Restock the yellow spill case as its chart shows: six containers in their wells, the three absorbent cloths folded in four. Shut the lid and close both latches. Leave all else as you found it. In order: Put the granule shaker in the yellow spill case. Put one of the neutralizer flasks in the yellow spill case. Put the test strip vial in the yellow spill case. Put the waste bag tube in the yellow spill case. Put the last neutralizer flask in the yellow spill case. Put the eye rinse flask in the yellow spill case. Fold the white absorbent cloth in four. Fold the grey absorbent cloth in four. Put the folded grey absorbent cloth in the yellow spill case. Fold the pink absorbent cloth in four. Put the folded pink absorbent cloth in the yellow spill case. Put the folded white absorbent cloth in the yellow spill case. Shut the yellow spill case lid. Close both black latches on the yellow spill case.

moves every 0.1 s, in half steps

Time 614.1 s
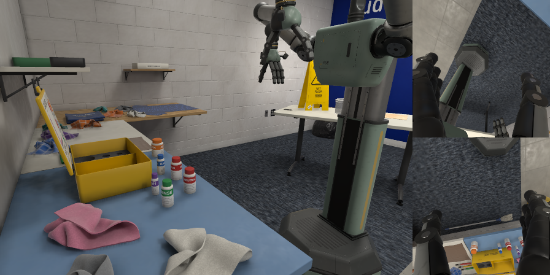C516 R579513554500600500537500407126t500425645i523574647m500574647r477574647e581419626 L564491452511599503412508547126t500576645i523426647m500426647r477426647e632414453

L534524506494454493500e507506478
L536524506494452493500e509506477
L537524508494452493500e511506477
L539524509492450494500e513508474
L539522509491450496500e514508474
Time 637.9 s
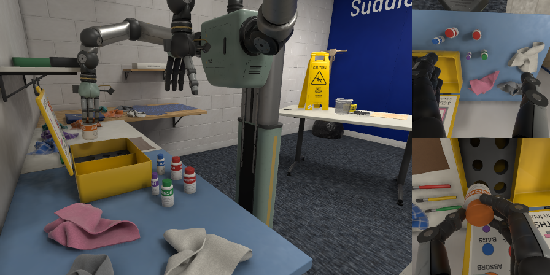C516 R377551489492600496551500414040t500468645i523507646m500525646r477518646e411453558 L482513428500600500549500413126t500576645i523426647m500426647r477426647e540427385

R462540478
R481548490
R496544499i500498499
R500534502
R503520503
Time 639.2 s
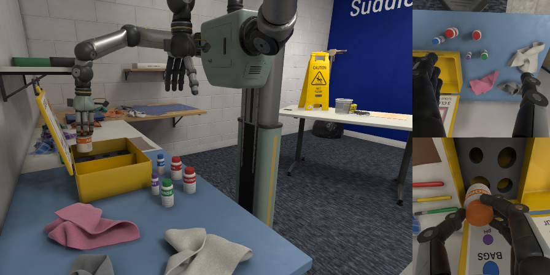C516 R372563487492600495551500414040t500468645i523507646m500525646r477518646e410462552 L482513428500600500549500413126t500576645i523426647m500426647r477426647e540427385

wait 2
R502498501
R502502501
R505504503500500498500
R505506503
R503508503500500498500
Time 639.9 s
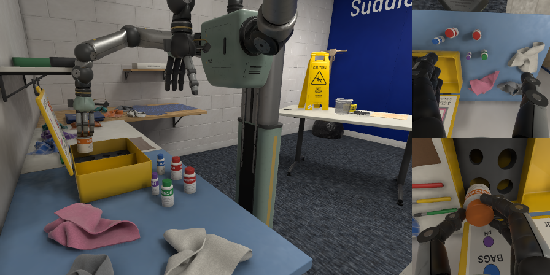C516 R373564488493600495551500414040t500468645i523507647m500525646r477518646e410462552 L482513428500600500549500413126t500576645i523426647m500426647r477426647e540427385

R503510503
R505510503500500498500
R504508501
R502508501r500490496
R502508501500500498500
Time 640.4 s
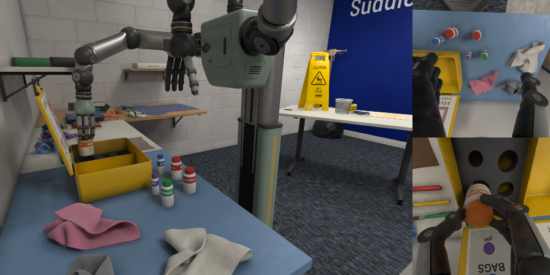C516 R373567488494600495551499414040t500468645i523507647m500525646r477518646e409464552 L482513428500600500549500413126t500576645i523426647m500426647r477426647e540427385

R503508503
R504508501
R502508501
R502508501
R502508501
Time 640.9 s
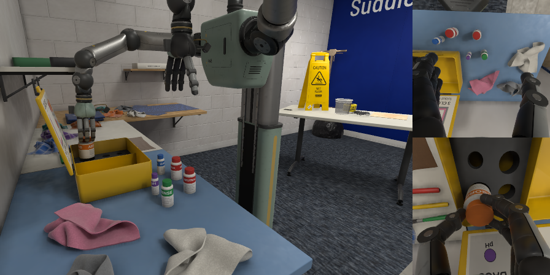C516 R373570488495600495551498414040t500468645i523507647m500525646r477518646e409466551 L482513428500600500549500413126t500576645i523426647m500426647r477426647e540427385

R502510501
R502510501
R502508501
R502508501
R502508501
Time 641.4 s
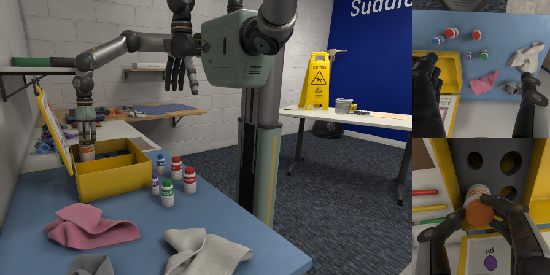C516 R374573488495600495551498414040t500468645i523507647m500525646r477518646e409468551 L482513428500600500549500413126t500576645i523426647m500426647r477426647e540427385

R502508501
R500508502
R502510501
R502510501
R502508501
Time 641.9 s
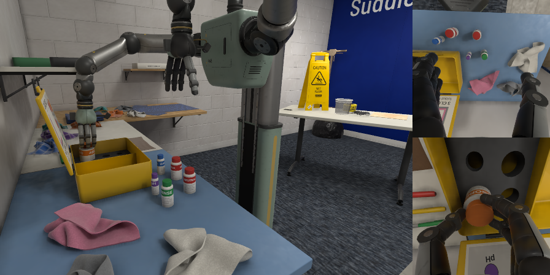C516 R374577488495600495551498414040t500468645i523507647m500525646r477518646e409470550 L482513428500600500549500413126t500576645i523426647m500426647r477426647e540427385

R503506503
hold
hold
hold
R500500502
R500502502
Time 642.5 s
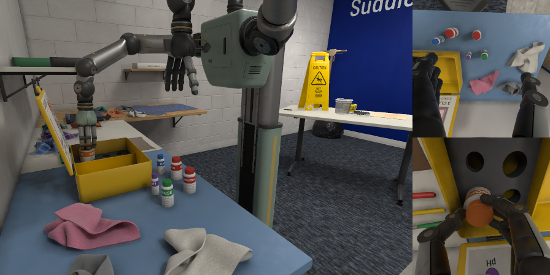C516 R373578488495600495551498414040t500468645i523507647m500525646r477518646e409471550 L482513428500600500549500413126t500576645i523426647m500426647r477426647e540427385

R502506501
R502506501
R502506501e502502489
R502506501e502502489
R502506501e500508492
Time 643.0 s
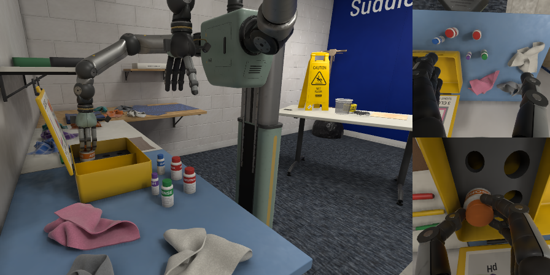C516 R373580488495600495551498414040t500468645i523507647m500525646r477518646e410472549 L482513428500600500549500413126t500576645i523426647m500426647r477426647e540427385

R502506501i500500501e501510494
R502496501e501502496 Le496500499
Re501500496
Ri500498499
hold
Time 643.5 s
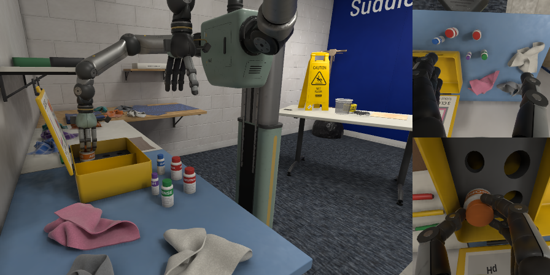C516 R374581488495600495551498414040t500468645i523508648m500525646r477518646e410472549 L482513428501600500549500413126t500576645i523426647m500426647r477426647e540427385

hold
hold
R502498501498500500500t500508499i500499500m500495499r500493498
R504496499t500502500i500499500m500498500r500498500
R504496499t500499500i500501500m500501500r500501500
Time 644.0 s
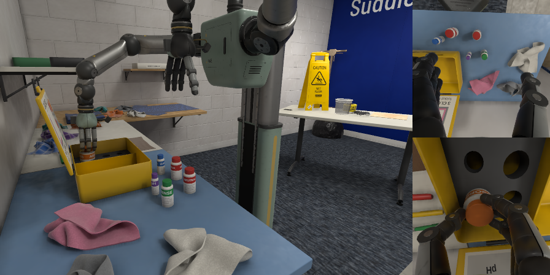C516 R374580488495600494551498414041t500467645i523507647m500526646r477518646e409472549 L482513428500600500549500413126t500576645i523426647m500426647r477426647e540427385

R504496499
Ri500502500m500501500r500501500
Rt500499500i500502500m500501500
Rt500497500i500504500m500504500r500503500
Rt500493500i500509500m500507500r500511500
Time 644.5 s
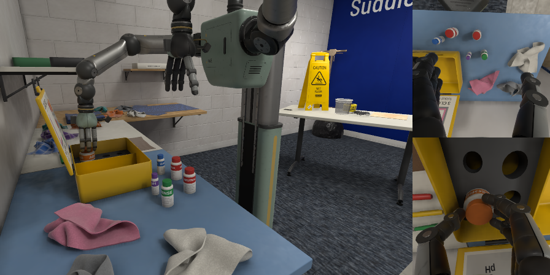C516 R374580487495600494551498414047t500464645i523511647m500529646r477521646e409472549 L482513428500600500549500413126t500576645i523426647m500426647r477426647e540427385

Rt500491500i500513500m500508501r500515500
Rt500493500i500514499m500506500
Rt500494500i500513499m500502500r500506500
Rt500494500i500512500
R499498504t500501500m500498500r500499500
